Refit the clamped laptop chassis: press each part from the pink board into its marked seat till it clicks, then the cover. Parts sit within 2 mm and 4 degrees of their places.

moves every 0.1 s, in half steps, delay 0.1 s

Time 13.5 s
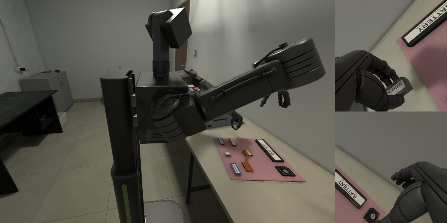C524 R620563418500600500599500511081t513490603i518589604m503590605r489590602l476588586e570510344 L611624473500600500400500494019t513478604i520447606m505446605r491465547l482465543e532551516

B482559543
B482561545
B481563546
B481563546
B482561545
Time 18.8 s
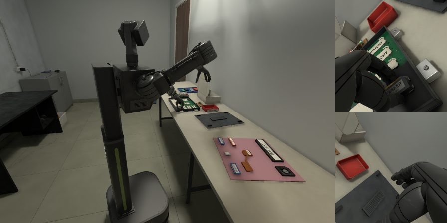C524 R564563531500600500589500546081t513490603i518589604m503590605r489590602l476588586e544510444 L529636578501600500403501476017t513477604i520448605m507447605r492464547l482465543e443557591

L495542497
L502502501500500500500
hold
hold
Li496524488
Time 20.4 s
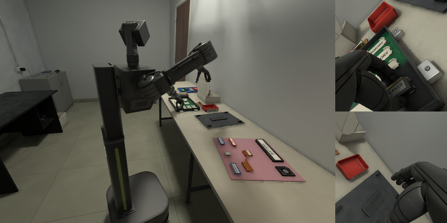C524 R564563531500600500589500546081t513490603i518589604m503590605r489590602l476588586e544510444 L530636578501600500403501476023t514482604i520447605m506446605r491464547l482465543e443557591

L500500498t499501500i500495500r500501505l500502504
Lt499500500m499498500l500501503
L500496498t499499500r500500502l500500502
L500476498500500500500t498498500m499500500r500499503l501500501
L506454499499496502500t498502500i500496500m499496500l501500501
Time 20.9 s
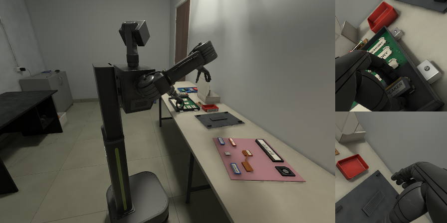C524 R564563531500600500589500546081t513490603i518589604m503590605r489590602l476588586e544510444 L530636578501600500403501476030t513483604i520440605m506440605r492466552l482467547e443557591

L532434504499480502500t500508500i500491500m499490500r500500502l500500501
L564432509500460502500t501515500i500486500m500485500r500500501l500500501e562474491
L596450515500440500500t501517500i500483500m500483500l500500501
L620470520502426500500t500514500i499487500m500487500r500500501l500500501
L631488523502418500500l500500501
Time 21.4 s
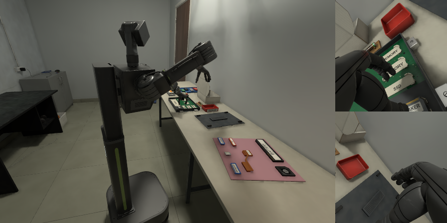C524 R564563531500600500589500546081t513490603i518589604m503590605r489590602l476588586e544511444 L538626580500600500409499459056t513495604i520427606m505426605r492465554l482467548e449553590

L631494523502416500500t500503500r500501501l500500501
L612498518502428500500i500499500l501500501
L585498510501444498500e606516428
L550498504501466498500
hold
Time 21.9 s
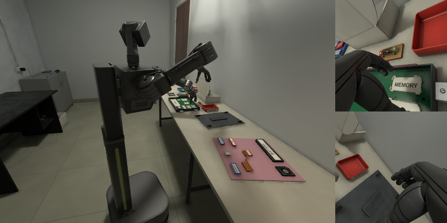C524 R565563531500600500589500546081t513490603i518589604m503590605r489590602l476588586e544510444 L562625585499600499441499419071t512503604i520419605m505419605r492466555l482467549e476557578

hold
R498500499 L500500500502498500500
hold
hold
hold
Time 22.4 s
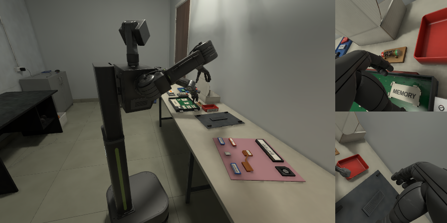C524 R564563531500600500589500546081t513490603i518589604m503590605r489590602l476588586e544510444 L565625585500600500447500415071t512503604i520419605m505419605r492466555l482467550e480557575

B501500498
B502498492
B504496482
B506495472
B509493463
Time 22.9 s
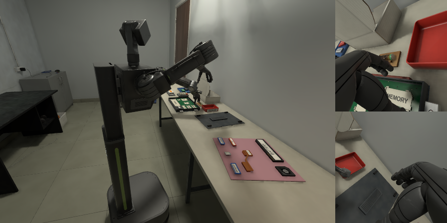C524 R568563527500600500590500543081t513490603i518589604m503590605r489590602l476588586e545510441 L571625581500600500444500417071t512503604i520419605m505419605r492466555l482467550e484557574

B511491454
B513489446
B514487438
B516486432
B517485426
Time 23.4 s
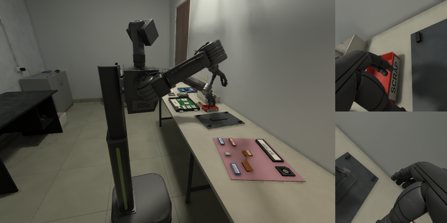C524 R586563500500600500597500525081t513490603i518589604m503590605r489590602l476588586e547510422 L599625552500600500430500429071t512503604i520419605m505419605r492466555l482467550e511557562

B518484422
B518483419
B519483417
B519482415
B519482415
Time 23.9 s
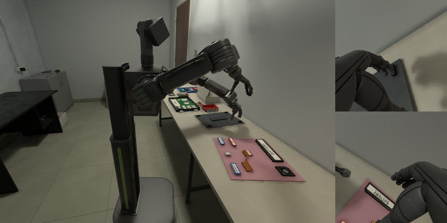C524 R604563446500600500600500493081t513490603i518589604m503590605r489590602l476588586e542510382 L633625492500600500411500455071t512503604i520419605m505419605r492466555l482467550e555557527

B519483417
B518484420
B517484423
B516485428
B516486434
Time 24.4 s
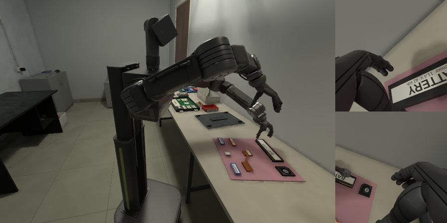C524 R605563396500600500594500465081t513490603i518589604m503590605r489590602l476588586e527510353 L646625431500600500402500482071t512503604i520419605m505419605r492466555l482467550e581557488

B514488441
L498498500 B512490448
B510492456
B508493465
B506495475
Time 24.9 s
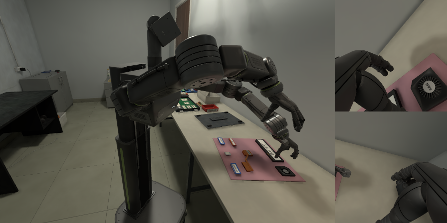C524 R599563367500600500586500449081t513490603i518589604m503590605r489590602l476588586e516510339 L645625395500600500400500499071t512503604i520419605m505419605r492466555l482467550e591557464

B504497485
hold
hold
hold
hold
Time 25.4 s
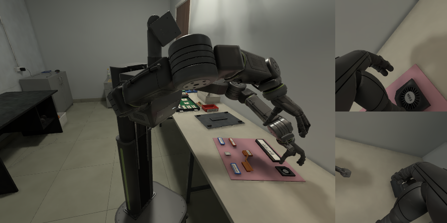C524 R597563361500600500584500446081t513490603i518589604m503590605r489590602l476588586e512510335 L644625387500600500400500503071t512503604i520419605m505419605r492466555l482467550e593557455

hold
hold
hold
hold
L495498505
L483496523
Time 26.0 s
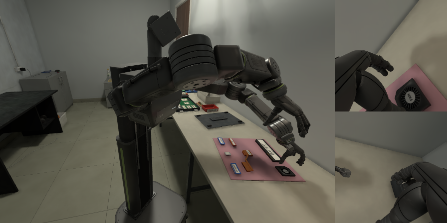C524 R597563361500600500584500446081t513490603i518589604m503590605r489590602l476588586e512510335 L644625387500600500400500503071t512503604i520419605m505419605r492466555l482467550e593557456

L473494540500498500500
L473492540
L482494525
hold
L496498501500500500500
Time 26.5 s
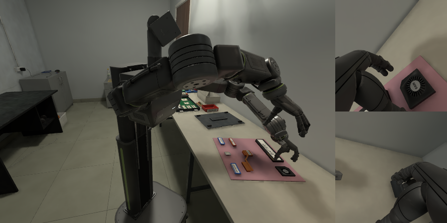C524 R597563361500600500584500446081t513490603i518589604m503590605r489590602l476588586e512510335 L641624393500600500400500502071t512503604i520419605m505419605r492466555l482467550e594556462

hold
hold
L507498480
L515498461
L513500462
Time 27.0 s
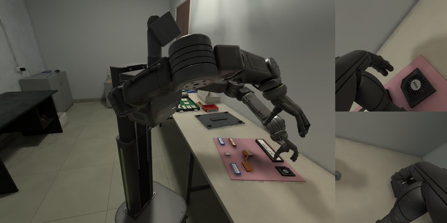C524 R597563361500600500584500446081t513490603i518589604m503590605r489590602l476588586e512510335 L641624392500600500400500502071t512503604i520419605m505419605r492466555l482467550e594556462

L506500476
hold
hold
hold
L498498500
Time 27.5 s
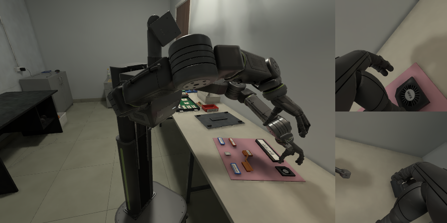C524 R597563361500600500584500446081t513490603i518589604m503590605r489590602l476588586e512510335 L643624388500600500400500502071t512503604i520419605m505419605r492466555l482467550e593557456

L498506499
L498518499
L498534499
L498546499
L498550499e491524482
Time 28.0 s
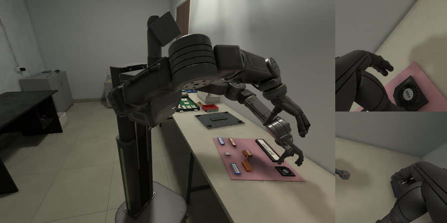C524 R597563361500600500584500446081t513490603i518589604m503590605r489590602l476588586e512510335 L643627387500600500400500502071t512503604i520419605m505419605r492466555l482467550e593558456

L498546500
L498536500
L498526500
L496516501
hold
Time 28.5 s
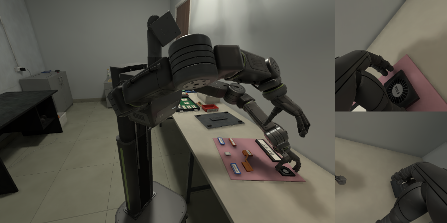C524 R597563361500600500584500446081t513490603i518589604m503590605r489590602l476588586e512510335 L643636387500600500400500502071t512503604i520419605m505419605r492466555l482467550e591563453

hold
hold
L498498500t500495500i500504500m500505500
hold
Lt500495500i500504500m500505500
Lt500495500i500504500m500505500
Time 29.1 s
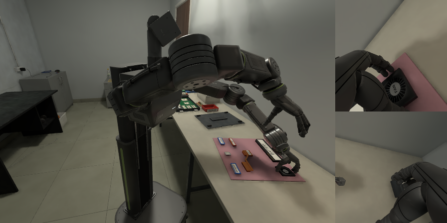C524 R597563361500600500584500446081t513490603i518589604m503590605r489590602l476588586e512510335 L643637387500600500400500502063t513498604i520422605m505423605r492466555l482467550e591563453

Lt500495500i500504500m500505500
Lt500495500i500504500m500505500
Lt500495500i500504500m500505500
Lt500496500i500505500m500505500
Lt500496500i500505500m500505500
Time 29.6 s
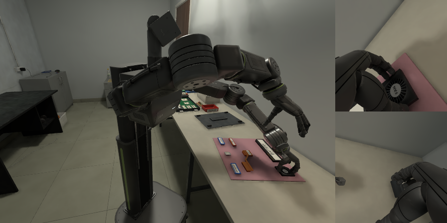C524 R597563361500600500584500446081t513490603i518589604m503590605r489590602l476588586e512510335 L643637387500600500400500502051t513492604i520428605m505428605r492466555l482467550e591563453

Lt500496500i500505500m500505500
Lt500496500i500505500m500499500
Lt500501500i500505500m500499500
Li500502500
Lt500493499i500504499m500504499
Lt501485498i500507499m500508499r500500498l500500498
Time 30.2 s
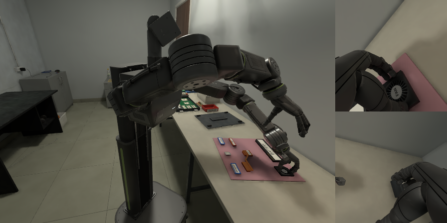C524 R597563361500600500584500446081t513490603i518589604m503590605r489590602l476588586e512510335 L643637387500600500400500502046t513490605i520433606m505430605r492466555l482467550e591563453

Lt501479496i499510498m500511498
L498492500i499510499m500510498r500500497
L498482500t502481497l501500498
L498466500t501489498i500508499m500508499r500500498
L496450501t501492498i500508499m500507499r500500498l501500498
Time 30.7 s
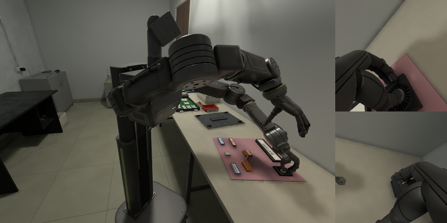C524 R597563361500600500584500446081t513490603i518589604m503590605r489590602l476588586e512510335 L643635387500600500400500502016t514470601i519443604m505440603r492466552l483467547e591563453

L496450501t499507503i501500501m500500502r500500503l500500503
L496464501t499507504i501500502m500501503
Lt499506504i501500502m500501502
Lt499500501i500503500m500504500l500500502
Lt500496500i500506500m500506500
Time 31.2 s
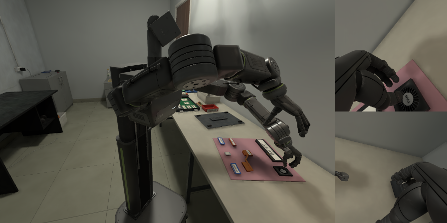C524 R597563361500600500584500446081t513490603i518589604m503590605r489590602l476588586e512510335 L643628387500600500400500502014t513473604i520447606m505445605r492466555l482467549e592559455

Lt500495500i500506500
Lm500505500
Lt500496500i500506500m500505500
Lt500505500i500497500m500498500
Lt500511500i500489500m500491500
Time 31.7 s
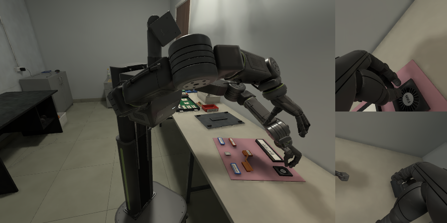C524 R597563361500600500584500446081t513490603i518589604m503590605r489590602l476588586e512510335 L643628387500600500400500502001t513467604i520454606m505453605r492466555l482467550e592559455

Lt500517500i500483500m500484500
Lt500519500i500481500m500482500
Lt500519500i500481500m500482500
Lt500519500i500481500m500482500
Lt500515500i500486500m500486500
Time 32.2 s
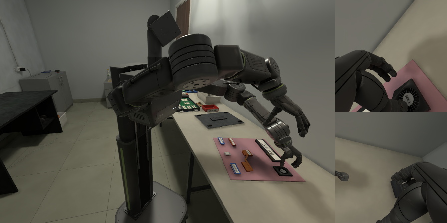C524 R597563361500600500584500446081t513490603i518589604m503590605r489590602l476588586e512510335 L643628387500600500400500502048t513491605i520430606m505430606r492466555l482467550e592559455

Li500492499
hold
Lt500501500
hold
L498492500
L498486500
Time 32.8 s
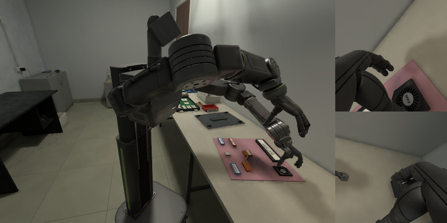C524 R597563361500600500584500446081t513490603i518589604m503590605r489590602l476588586e512510335 L643628387500600500400500502071t513503605i520419605m505419606r492466555l482467550e592559455

L498482500
L496480501
L496480501
L498480499
L498486499
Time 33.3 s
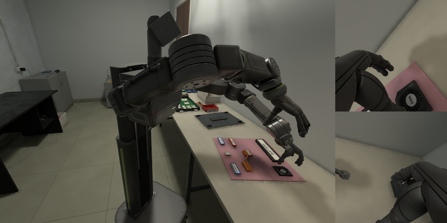C524 R597563361500600500584500446081t513490603i518589604m503590605r489590602l476588586e512510335 L643625387500600500400500502071t513503605i520419605m505419606r492466555l482467550e593558456

hold
hold
hold
L492512502
L486526501500502500500
L482542502500504500500
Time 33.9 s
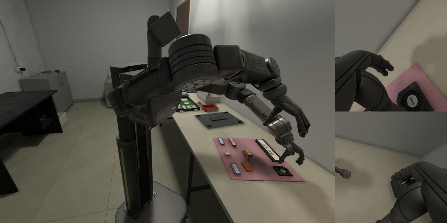C524 R597563361500600500584500446081t513490603i518589604m503590605r489590602l476588586e512510335 L643624387500600500400500502071t513503605i520419605m505419606r492466555l482467550e593557456

L482548500
L486548501500504500500
L490544500
L494532501
L496524501
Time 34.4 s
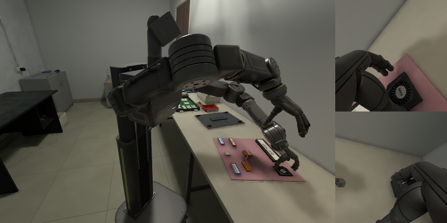C524 R597563361500600500584500446081t513490603i518589604m503590605r489590602l476588586e512510335 L640634387500600500400500505071t513503605i520419605m505419606r492466555l482467550e592563455

hold
hold
hold
Lt500498500i499504500m500502500
Lt500496500i499506500m500504500
Li500506500m500504500
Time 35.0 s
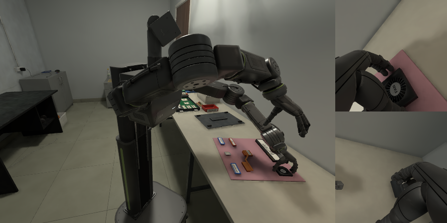C524 R597563361500600500584500446081t513490603i518589604m503590605r489590602l476588586e512510335 L640637388500600500400500505069t513502605i520421605m505420606r492466555l482467550e591564455

Lt500496500i500506500m500504500
Lt500497500i500506500m500505500
Lt500497500i500506500m500505500
Lt500497500i500506500m500505500
Lt500497500i500505500m500505500
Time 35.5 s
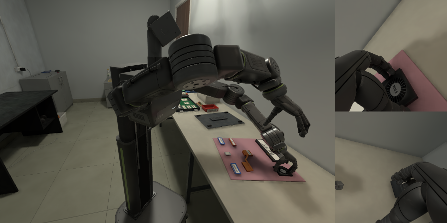C524 R597563361500600500584500446081t513490603i518589604m503590605r489590602l476588586e512510335 L640637388500600500400500505057t513497605i520429605m505426606r492466555l482467550e591564455

Lt500497500i500505500m500505500
Lt500496500i500505500m500505500
Li500505500m500505500
Lt500496500i500499500m500506500
Lt500496500m500506500
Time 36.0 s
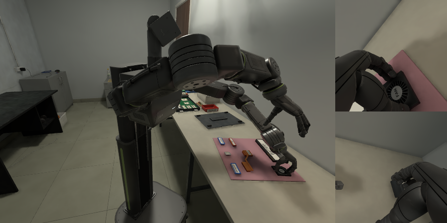C524 R597563361500600500584500446081t513490603i518589604m503590605r489590602l476588586e512510335 L640637388500600500400500505047t513493605i520435605m505432606r492466555l482467550e591564455

Lt500496500i500498500m500506500
Lt500497500i500502500m500502499
Lt500490499i500507500m500506498r500500499l500500498
Lt501483498i499510499m500509497r500500497
Lt501481497i499509499m500511497
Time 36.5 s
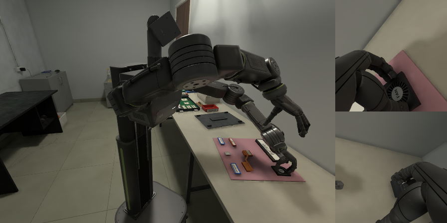C524 R597563361500600500584500446081t513490603i518589604m503590605r489590602l476588586e512510335 L640637388500600500400500505036t513485604i520438605m505436605r492466554l482467549e591564455

Ll501500498
L496488501t500499500i500502500m500501500r500500498
L496476501t499511502i500497500m500495502r500500498l501500498e504484499
L498458500t499503501i500504500m500502501r500499498
L498462500t500498500i500506500m500505500l500499499
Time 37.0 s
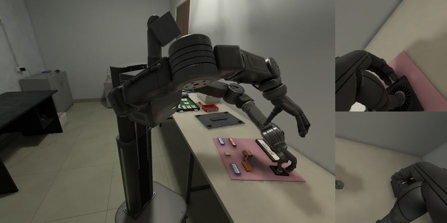C524 R597563361500600500584500446081t513490603i518589604m503590605r489590602l476588586e512510335 L640635388500600500400500505025t513478604i519441605m505441604r492466551l483467547e592563456

Lt500501501i501500501m500500501r500499501l500500501
Lt500497501i501501500m500502501r500500505l500500504
Li500504500m500503501
Lt500495500
Lt500495500i500505500m500505500l500500501
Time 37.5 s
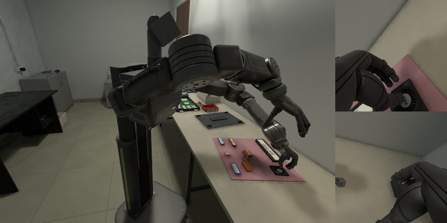C524 R597563361500600500584500446081t513490603i518589604m503590605r489590602l476588586e512510335 L640631388500600500400500505015t513475605i520448605m505447605r492466555l483467550e592560456

Lt499495500i500505500m500505500
Lt499496500i500505500m500505500
Lt500505500i500495500m500495500
Lt500512500i500487500m500488500
Lt500517500i500481500m500482500
